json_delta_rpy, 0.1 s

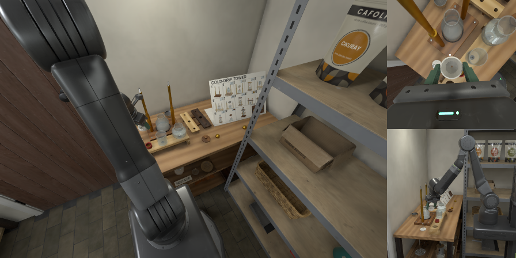R 513 -31 897, 25 -27 -93, -74 -67 -1, 54. Base. Camera -97 -34 1458, 62 -29 -73, -43 -90 0

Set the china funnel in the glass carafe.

{"arm": {"position": {"x": 4.3, "y": -10.5, "z": 3.1}, "rotation": {"roll": -0.1, "pitch": -0.3, "yaw": 4.0}, "grip": 0.40}}
